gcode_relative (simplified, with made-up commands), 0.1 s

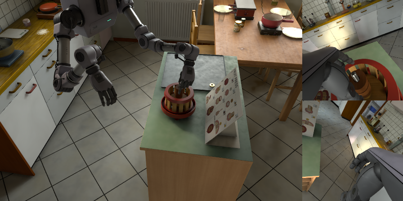R 500 -401 1168, 0 0 -100, 99 -17 0, 60, tips 15 9 125, 24 84 126, 5 84 125, -14 84 121, -36 84 110. L 633 51 990, -21 -14 -97, -59 81 1, 67, tips 15 11 124, 25 -99 126, 5 -44 74, -11 -40 66, -27 -38 59. Base. Camera 1196 -955 1929, -46 58 -67, 80 60 -3

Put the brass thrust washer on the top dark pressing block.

T1 G91 G1 X0.0 Y0.0 Z0.0 A0.0 B0.0 C0.0 S59.7
T2 G91 G1 X-0.9 Y3.1 Z13.2 A0.2 B-0.1 C1.2 S54.7
T2 M100 (thumb) 0.0 -3.4 -0.1
T2 M100 (index) -0.2 2.5 0.1
